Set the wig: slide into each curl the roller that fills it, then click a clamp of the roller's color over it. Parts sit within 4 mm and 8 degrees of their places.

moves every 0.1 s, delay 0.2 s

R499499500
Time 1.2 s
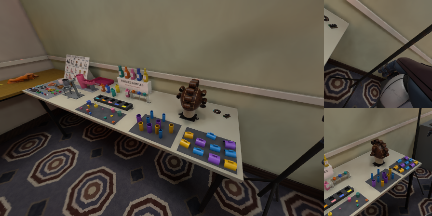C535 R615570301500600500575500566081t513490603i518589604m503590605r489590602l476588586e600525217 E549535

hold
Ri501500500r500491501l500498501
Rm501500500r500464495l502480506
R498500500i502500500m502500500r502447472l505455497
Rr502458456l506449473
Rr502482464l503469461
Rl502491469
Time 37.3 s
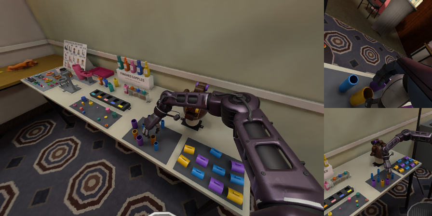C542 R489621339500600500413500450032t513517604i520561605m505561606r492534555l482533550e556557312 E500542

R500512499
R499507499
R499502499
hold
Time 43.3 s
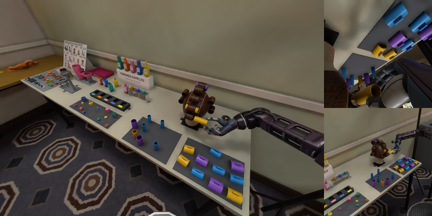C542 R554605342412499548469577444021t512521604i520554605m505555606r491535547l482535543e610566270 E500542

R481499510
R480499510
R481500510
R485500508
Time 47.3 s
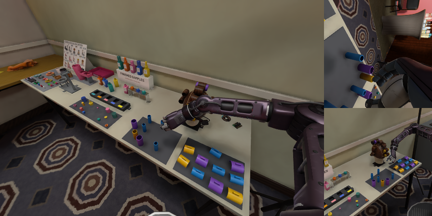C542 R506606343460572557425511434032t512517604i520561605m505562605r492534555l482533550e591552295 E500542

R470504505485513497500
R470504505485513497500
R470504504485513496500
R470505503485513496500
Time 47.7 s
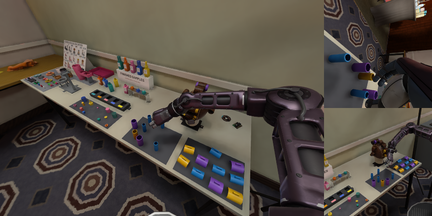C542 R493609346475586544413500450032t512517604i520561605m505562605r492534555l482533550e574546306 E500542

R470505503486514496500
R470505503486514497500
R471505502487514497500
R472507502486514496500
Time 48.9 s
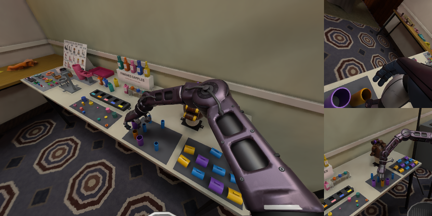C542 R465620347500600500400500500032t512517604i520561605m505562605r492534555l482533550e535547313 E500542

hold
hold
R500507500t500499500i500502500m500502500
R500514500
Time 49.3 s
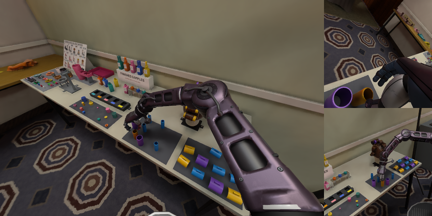C542 R464621347500600500400500500032t512517604i520561605m505562605r492534555l482533550e535548313 E500542

R500517499
R500513499500500500500
R500507499
hold
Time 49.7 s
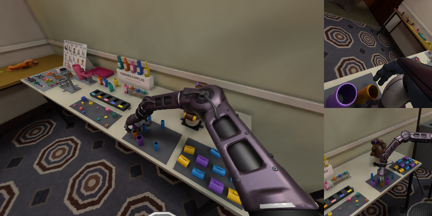C542 R465627347500600500400500500035t512516604i520563605m505564605r492534555l482533550e534553313 E500542

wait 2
Rt501505500i500496500m500495500
hold
Ri500496500m500495500
Rt500503500i500496500m500495500
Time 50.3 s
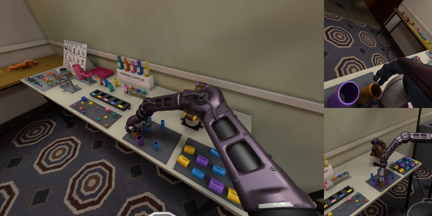C542 R465627347500600500400500500030t512518604i520561605m505561605r492534555l482533550e534553313 E500542

Rt500503500i500496500m500495500
Rt500501500i500496500
Rt500499500i500496500m500500499
Ri500498500
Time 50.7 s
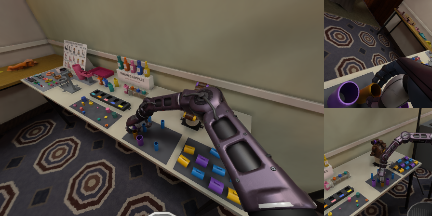C542 R465627347500600500400500500023t513521604i520557605m505557606r492534555l482533550e534553313 E500542

Rt500507499m500496499
Rt501513497i499497499m500493498r500500498l500500498
R499494499t501508498i499499499m500496499
R499485499t501508498i499497499m500495499r500500497l501500498
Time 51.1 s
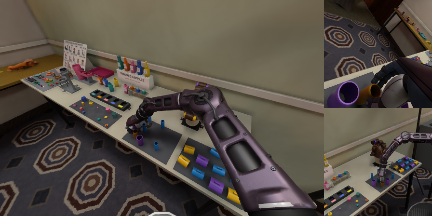C542 R465627347500600500400500500022t513520604i520555605m505555605r492534555l482533550e534553313 E500542

R504475501500501503500t500509498i500496499m500494498l501501498
R512466505501504510500t500510498i500495499r500500498
R521463506501506515500r500500498l500500498
R529465504500507517500t500511498m500494498r500500498l500500498
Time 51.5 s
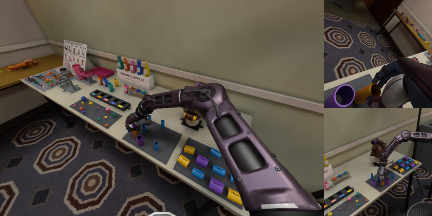C542 R466620348497600500400497501021t513521604i520555605m505555605r492534552l483533547e540548313 E500542

R535468501500507518500t501513497i499495499m500493498r500500498
R538471498500507518500t501515496i499494498m500492497r500500498l500500498
R540474497500507517500r500501498l500501498
R540475497499507517500t501514496
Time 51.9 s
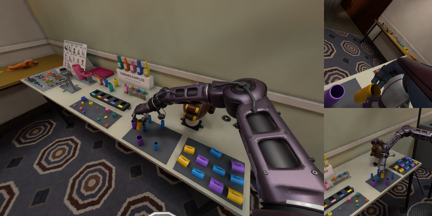C542 R478606349472596503405472511021t513522604i520555605m505555606r492534549l482534545e564547309 E500542

R541477496499507518500
R542478496499507518500
R543480496499507518500r499501499l500501500
R543481495500507518500
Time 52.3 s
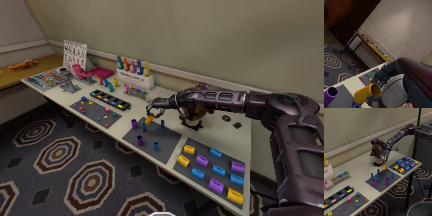C542 R492596349452588506414452520020t513522604i520555605m505555605r492534548l482535543e582552302 E500542

R543483495500507518500
R544484494500507518500
R545485493500507518500
R546486492500508518500
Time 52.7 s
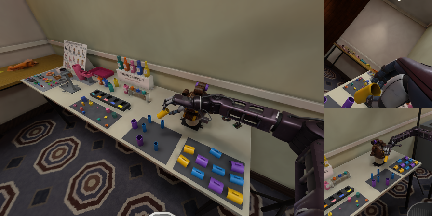C542 R510588347432573512432432528020t513522604i520555605m505555605r491535547l482535543e598563288 E500542

R545488492500507517500
R545491491501507517500
R545493492501508518500
R544495492502508518500
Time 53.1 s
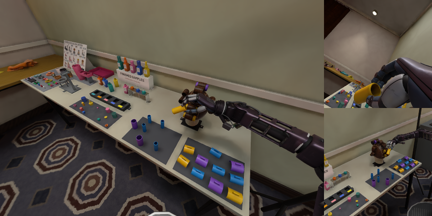C542 R531581344417551522457416534020t513522604i520555605m505555605r491535547l482535543e609571269 E500542

R542498494502508517500
R540502496503509517500
R535506501503509517500
R530511507503509517500
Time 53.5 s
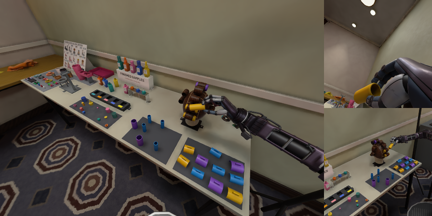C542 R550578342410529534484408535020t513522604i520555605m505555605r491535547l482535543e612574259 E500542

R521514514503509515500
R511515519503509513500
R501512518502506510500
R494506512501503505500
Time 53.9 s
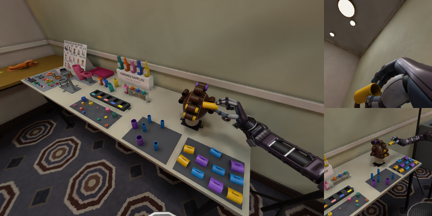C542 R561581345411509545507406532020t513522604i520555605m505555605r491535547l482535543e610579259 E500542

R493500506
Rm500491496r500501500
hold
R498500499
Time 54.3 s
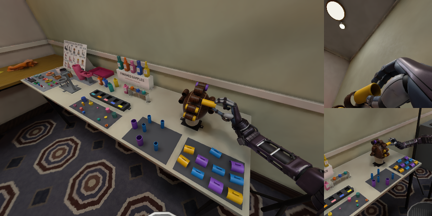C542 R561584350414500550517406529020t513522604i520555605m505555605r491535547l482535543e606586263 E500542

hold
R497500500500501500500
R495500501500503500500
R492500503500503500500
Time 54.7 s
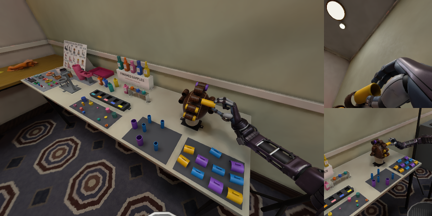C542 R561584350414500550517406529020t513522604i520554605m505555605r491536547l482536543e606586263 E500542

R490500505500502500500
R486500507
R482500509
R480499510
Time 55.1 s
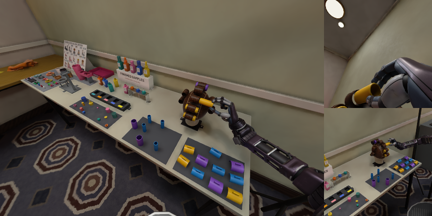C542 R558584352415500553518406529020t513522604i520554605m505555605r491536547l482536543e606587263 E500542

R480499510
R482500509
R486500507
R491500504
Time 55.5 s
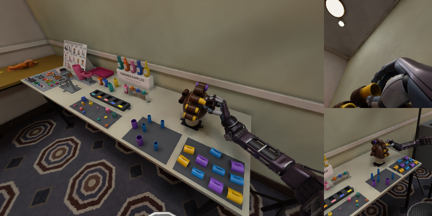C542 R551584356415500553519406529020t513522604i520554605m505555605r491536547l482536543e602590267 E500542

R496499502
hold
hold
hold
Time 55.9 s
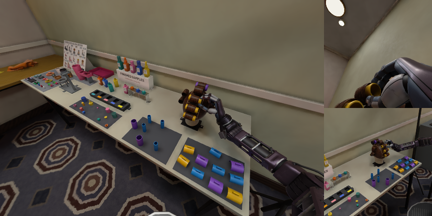C542 R547584358415500553519406529020t513521604i520554605m505554605r491536547l482536543e600592270 E500542

Rt500508499i499498500m500496499
Rt500501500i500500501m500500501
Rt500498500i500502500m500502500
R497500500t500497500i500505500m500505500
hold
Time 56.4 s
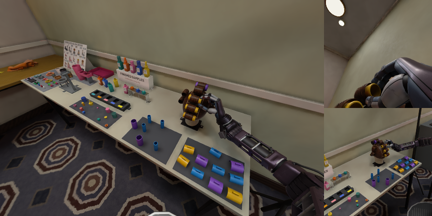C542 R547584358416500553519406529022t513520605i520554605m505554605r491536547l482536543e600592270 E500542

hold
hold
Rm500504502
R502499497m500505502
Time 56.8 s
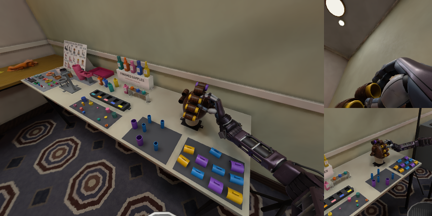C542 R547584358416500554519406529028t513517605i520559605m505556603r491536547l482536543e600592270 E500542

R508497491499500499500
R506492485497500494500m500504501r500499501l500499501
R494485480494500488500i500501500m500501500r500500503l500500502
R479483481492499484500i500502500r500500504l500499503
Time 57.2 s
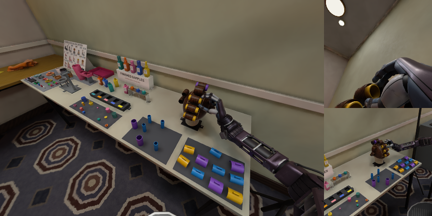C542 R549584357416500554518406529030t513517605i520559605m505560605r491536547l482536543e601591268 E500542

R467486484491499482500r500499502l501498505
R459493490491499481500r500498504
R455499495491499481500r500499504l500500502
R452505501490499482500l500500502
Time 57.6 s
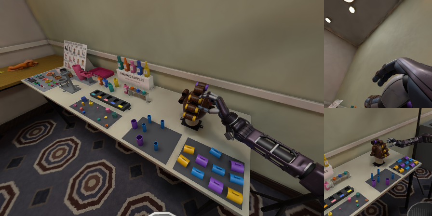C542 R542579350418523552499408539032t513517605i520561605m505561605r491535551l482534546e608582262 E500542

R450510505490499482500r500500502
R450515509490499482500
R451518511490499482500
R451519513490499482500
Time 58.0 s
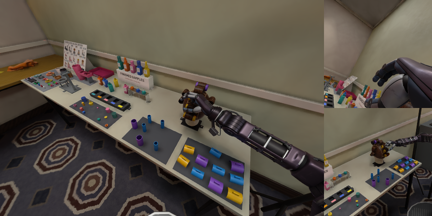C542 R523582350427550546475418551032t513517605i520561605m505561605r491534555l482533550e605581270 E500542

R451520514490499482500
R452521514490498482500
R453521514490498482500
R454521514490498482500
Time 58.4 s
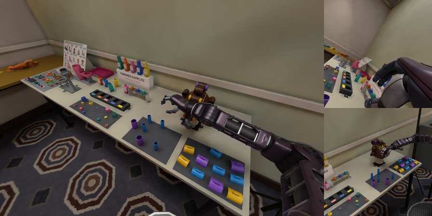C542 R501592355444576534453437562032t513517605i520561605m505561605r492534555l482533550e589579291 E500542

R454521514490499482500
R455522513490499482500
R456522511490499482500
R456523510490499482500
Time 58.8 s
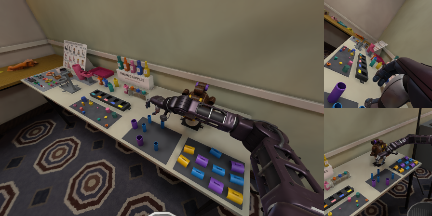C542 R485600360462590522440458568032t513517605i520561605m505561605r492534555l482533550e574575303 E500542

R457525509490499482500
R462525507492499484500
R469524504494499487500
R480521502496500492500
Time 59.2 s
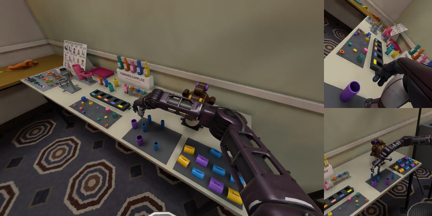C542 R468611365487599507431486571032t513517605i520561605m505561605r492534555l482533550e548570311 E500542

R491516500498500496500
R498510499
hold
hold
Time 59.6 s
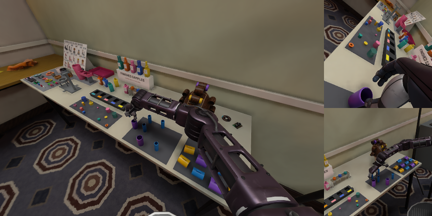C542 R460620366500600499429501571032t513517605i520561605m505561605r492534555l482533550e531571311 E500542

R500499500
hold
R500503500t500496500i500505500m500505500
R501511499
R501515499
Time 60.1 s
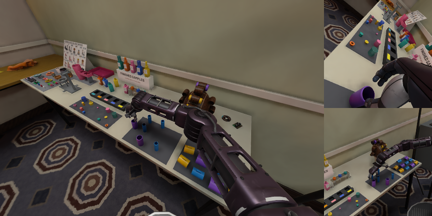C542 R460621366500600500429500571032t513517605i520561605m505562605r492534555l482533550e531572311 E500542

R500514499
R499509499501500500500
R499504499
R500501499
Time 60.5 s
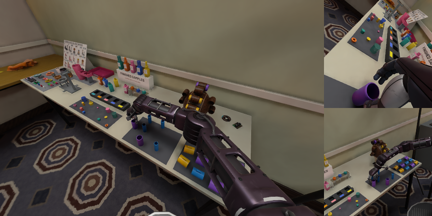C542 R460626366500600500429500571040t513513605i520566605m505566605r492534555l482533550e530574310 E500542

hold
hold
Rt500507500i500495500m500495500
hold
Rt500506500i500495500m500495500
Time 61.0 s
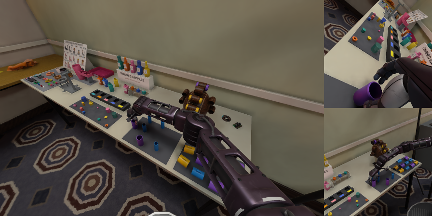C542 R460627366500600500429500571040t513513605i520566605m505566605r492534555l482533550e530575310 E500542

Rt500505500i500496500m500495500
Rt499500500i500495500m500495500
Rt500504499i499499500m500498499
Rt501511497i499498499m500497498r500500498l500500499
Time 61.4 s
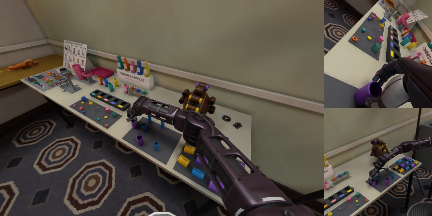C542 R460627366500600500429500571029t513519605i520560605m505560606r492534555l482533550e530575310 E500542

Rt502518496i499496499m500495498l501500498
R499494499t501516496i499494499m500493498r500500497
R499485499i499492499l501500498
R505474499501501503500t500509498i500494499m500494498r500500498l501500498e516487505
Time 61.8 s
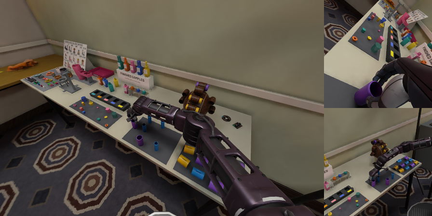C542 R460627366500600500429500571027t513521604i520561605m506561605r492534553l482533548e530575310 E500542

R514465497504502509500r500500498l500500498e538488506
R523463495506502515500t501510497m499493498r500500498l500500498e555496502
R529467492507502518500t501512497i499494499r500500498l500500498e559503497
R533472489507502518500t501514496i499493498m500493498r500500498
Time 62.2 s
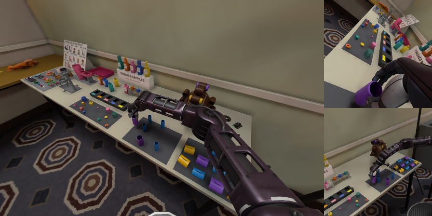C542 R465614365488599506432488572027t513521604i520560605m505560605r492534551l482533546e544571311 E500542

R537475487507502518500t501515496r500501498l500501498
R541477486507501518500m500493498
R543479485507501518500r500501499
R546479484507501518500r500501499l500501499
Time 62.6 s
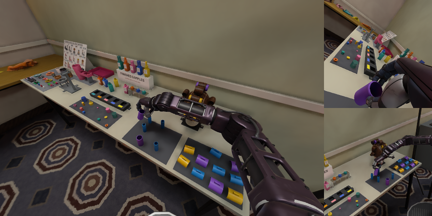C542 R477604362467593515439466572026t513521604i520559605m506560605r492534549l482534544e562574308 E500542

R547479482506502518500
R548479482506502518500
R549479483506501518500
R550480483505501518500
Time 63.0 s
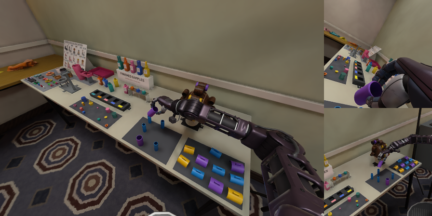C542 R498593355442577526454443568026t513521604i520559605m505560605r492535547l482535543e590580291 E500542

R549480484505501517500
R548480485504502517500
R549480486504502517500
R550481487504502517500
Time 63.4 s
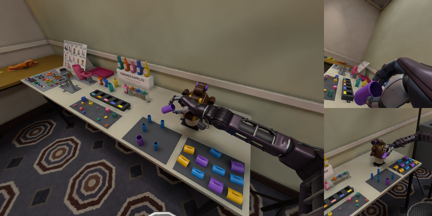C542 R519584348426559533472428564026t513521604i520559605m505560605r492535547l482535543e605575274 E500542

R551481490504502517500
R551483493504503517500
R551484496503503517500
R551488501502503517500
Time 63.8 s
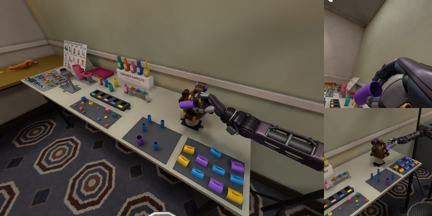C542 R540576344415537539493420560026t513521604i520559605m505560605r492535547l482535543e614565260 E500542

R551492508502503518500
R546501518502505517500
R535511527501506516500
R523517531500506514500
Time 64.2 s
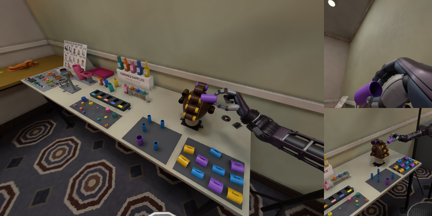C542 R559572346411517543513419558026t513521604i520559605m505560605r492535547l482535543e615564256 E500542

R510518529500505510500
R499514522500504506500
R493507513
R493501506t502512497i499494499r499501499
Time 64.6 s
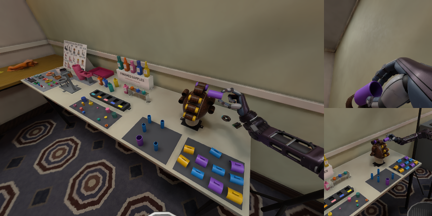C542 R568578359413500550532423556026t513521604i520559605m505560605r492535547l482535543e610573265 E500542

R496499502t502510498i499495499m500495499
hold
hold
Ri499495499
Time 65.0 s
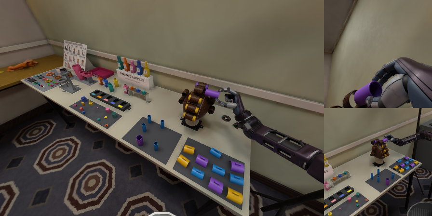C542 R567578360414500550532423555027t514520604i520560605m505560605r491536547l482535543e609574267 E500542

R498500499
R495500499500500501500
R493501500
R490501503500500501500
R487500505
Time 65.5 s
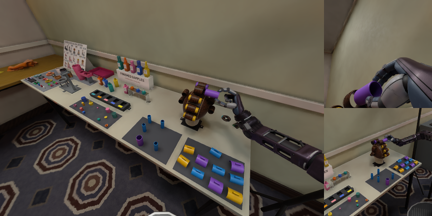C542 R566579360414499550533424555027t514520604i520560605m505560605r491536547l482535543e609574267 E500542

R484499508
R481499510
R479499511t500510498
R481499510
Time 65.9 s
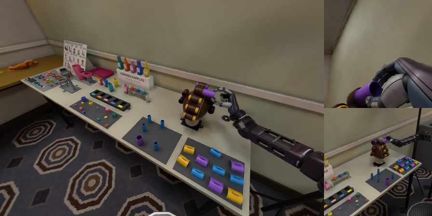C542 R561579363414499550534424555027t514520604i520560605m505560605r491536547l482535543e607576270 E500542

R485499508
R488499505
R493500502
hold
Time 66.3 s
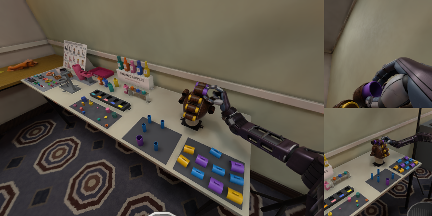C542 R554579367414499550534424556027t513520604i520560605m505560605r491536547l482535543e604579274 E500542

R497500500t500512497m500494498
Rt500514497i500494499
Rt500511498i500495499m500495499
Rt501504500i500499500m500498500
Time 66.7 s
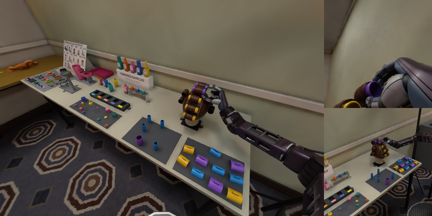C542 R553579368414498551534424555027t513520604i520559605m505560605r491536547l482535543e603579275 E500542

Rt501499500i499501500m500501500
Rt501497500i499504500m500503500
Rt500496500i500505500m500505501
Ri500503500m500504501
